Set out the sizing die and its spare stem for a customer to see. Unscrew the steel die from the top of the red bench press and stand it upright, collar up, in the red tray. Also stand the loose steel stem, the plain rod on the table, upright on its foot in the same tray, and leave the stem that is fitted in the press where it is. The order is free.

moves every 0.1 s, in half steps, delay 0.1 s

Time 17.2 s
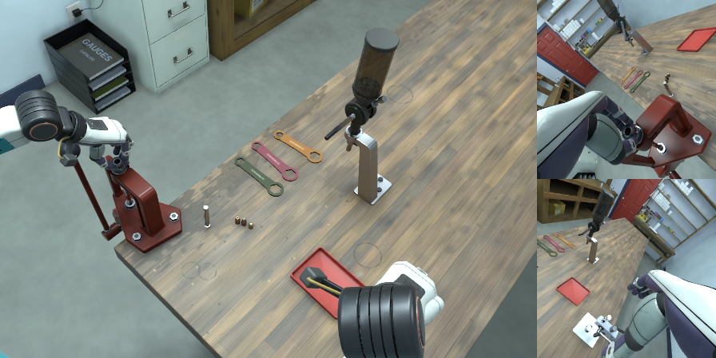C555 R548661315500600500569500573093t515490622i521603619m504605623r487605619l472601598e538660230 L429720420500600500422499437018t514468621i522435623m504436623r488441620l472440608e337689371

L502500501500400500500t504479492i498514497m500507498e532468517
L502500501500394500500t504484494i498511497m500505498
L502500501500390503500t504488496i499509498m500504498
L500500503500390503500t503490497i499507499m500503499e587450534
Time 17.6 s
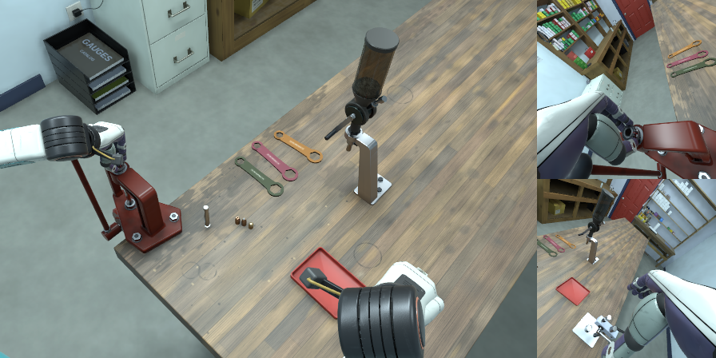C555 R548661315500600500569500573093t515490622i521603619m504605623r487605619l472601598e538661230 L429720420501600499488500401019t514470622i521436623m504437623r488442620l472441608e344683374

L499498502500390503500t503491498i499506499
L499498502500388503500t503486496i499508498e599458526
L500500500499390502500t503480493i499510498m500504499e601454517
L499498502499394502500i500511498e591460510
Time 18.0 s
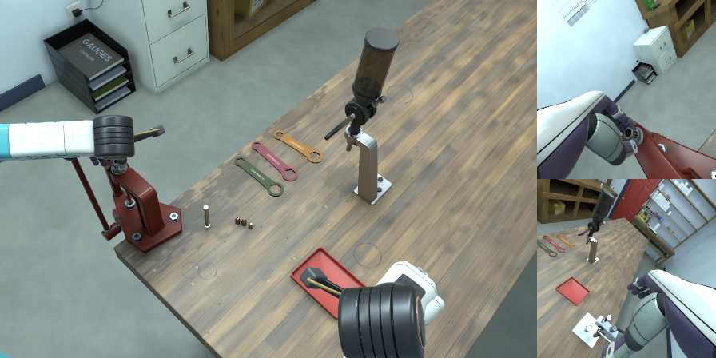C555 R548661315500600500569500573093t515490622i521603619m504605623r487605619l472601598e538661230 L429720420501600500573499431019t515471622i521436623m504437623r488442620l472441608e368671382

L499496502500402503500i500512497e579466503
L499494502500430503500e558468497
L497492500499460502500
L497492500t504482494i499511498e517488498
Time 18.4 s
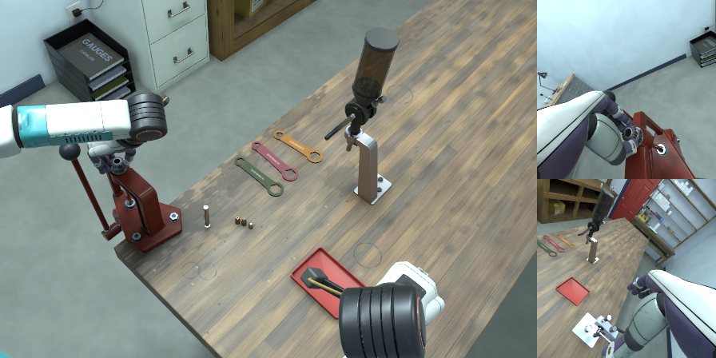C555 R548661315500600500569500573093t515490622i521603619m504605623r487605619l472601598e538661230 L429720421500600500597500478019t514471622i522436623m504437623r488442620l472441608e380665382

hold
L497494500500500500500
Lt504484494i499509498
Lt503489497i500506499m500503499
L500496500499502502500t501496499i500502500m500501500
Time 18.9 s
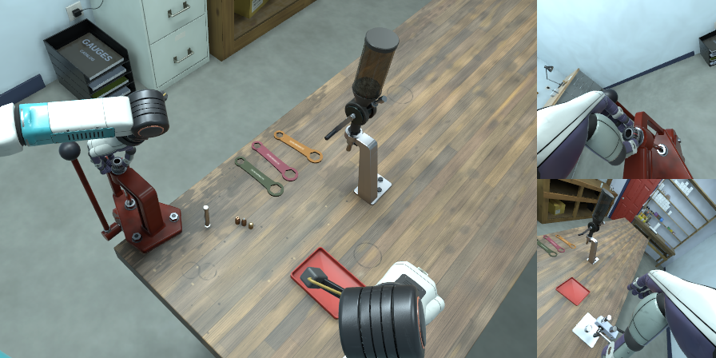C555 R548661315500600500569500573093t515490622i521603619m504605623r487605619l472601598e538661230 L429720421500600500598500479020t514472622i521437623m504437623r488442620l472441608e380665381

L500500500499506502500t500499500i500499500m500499500
L500502500500518500500t500500499i500499500m500499500r500499500l500499500
L500502500500534500500i500499500m500499500r500498500l500498500
L500500500500560500500t500501500i500499500m500499500r500498500l500498500
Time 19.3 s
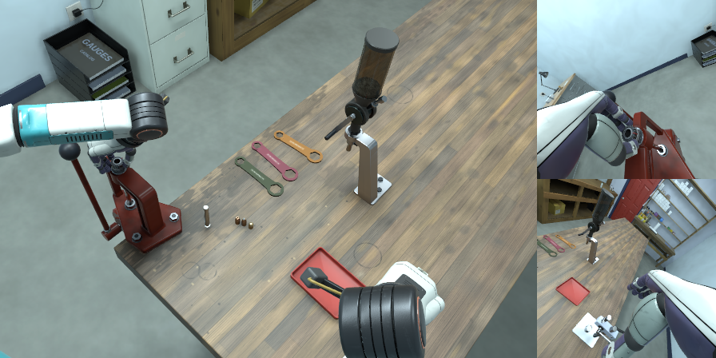C555 R548661315500600500569500573093t515490622i521603619m504605623r487605619l472601598e538661230 L429720421500600500594500466023t514473622i521435623m504435624r488441620l472440608e378665381

L501500498498582499500t500503500i500497500m500496500r500496500l500496500e437502490
L500500497500598500500t501506500i500494500m500492499r500492500l501493500
L500498497500606500500t501503500m501494499r500490500l500491500
L500498497500610500500i500497500m500498500r500492500l500491500
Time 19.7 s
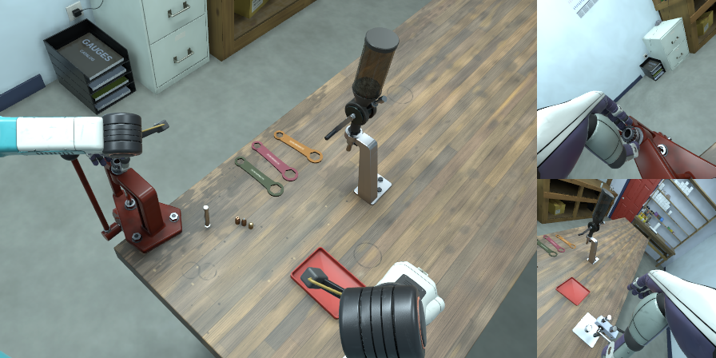C555 R548661315500600500569500573093t515490622i521603619m504605623r487605619l472601598e538661230 L430720421500600500549500413033t515477622i521430623m504428623r488433620l473432608e362668379

L500500497500610500500t500499500
L498500496498610499500t500499500m500501500
L498500496498608499500
L498500499501602498500
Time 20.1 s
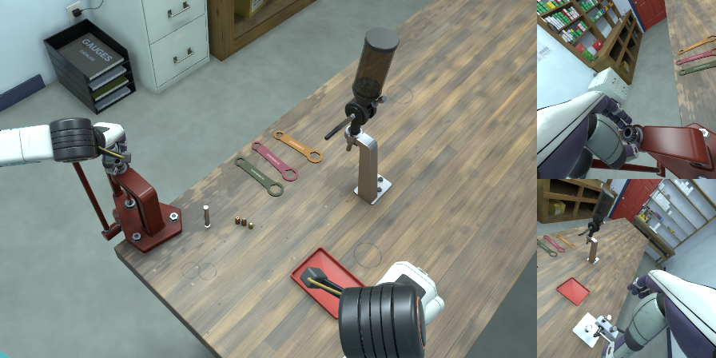C555 R548661315500600500569500573093t515490622i521603619m504605623r487605619l472601598e538661230 L430720420499600499479499402033t515476622i521429623m504429623r488429620l472427608e346678375

L497498500500598497500
L497498500498594499500
L497500500498592499500
L498500499498592499500
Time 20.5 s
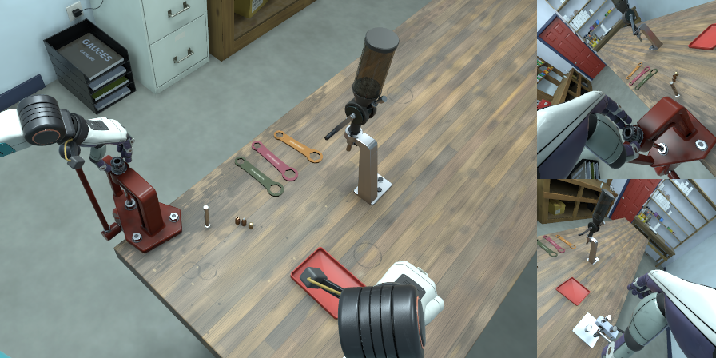C555 R548661315500600500569500573093t515490622i521603619m504605623r487605619l472601598e538661230 L429720420499600500414500449032t515476622i521429623m504429623r488429620l472427608e337687371

L498498499498592499500
L497500500500592500500
L499500502500598500500
L499500502500604500500
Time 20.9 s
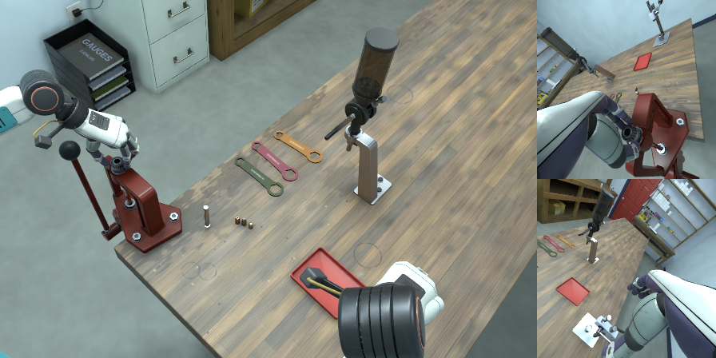C555 R548661315500600500569500573093t515490622i521603619m504605623r487605619l472601598e538661230 L429720420500600500400500508032t515476622i521429623m504429623r488429620l472427608e342686374

L500500500500600500500
L500498500500584500500
L498498499500550500500
L498500499
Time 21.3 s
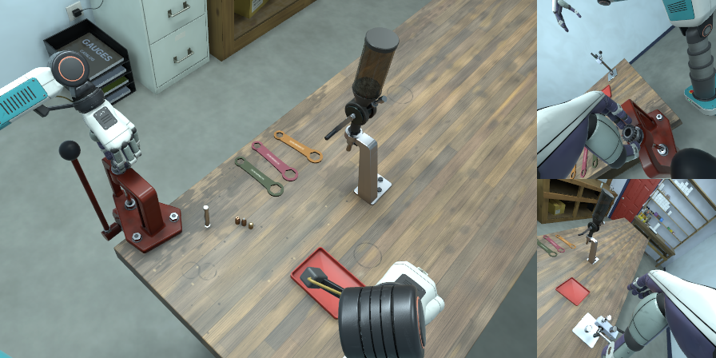C555 R548661315500600500569500573093t515490622i521603619m504605623r487605619l472601598e538661230 L429720420501600500427501568032t515476622i521429623m504429623r488429620l472427608e358682381

hold
hold
hold
hold
L498498499500496500500t500496500i500506500m500504500r500505500l500502500
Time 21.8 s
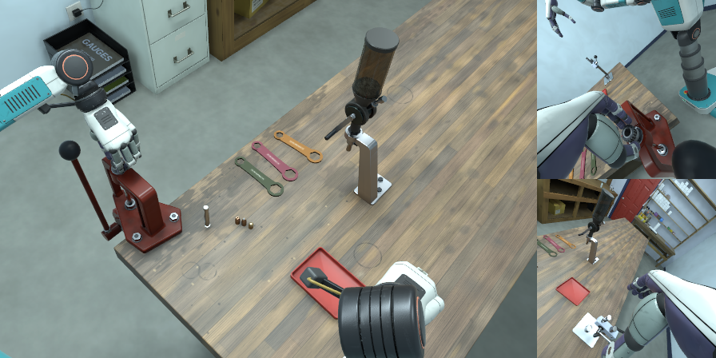C555 R548661315500600500569500573093t515490622i521603619m504605623r487605619l472601598e538661230 L429720420500600500429500570032t515476622i521429623m504429623r488429620l472427608e360682382

L498498499500488500500t500495500i500507500m500505500r500506500l500505500
L500500500500464500500t500495500i500508499m500505500r500507499l500508500
L500500500500438500500t500495500m500505500l500504500
L498498499500414500500t500496500i500502500r500503500l500504500e424512467
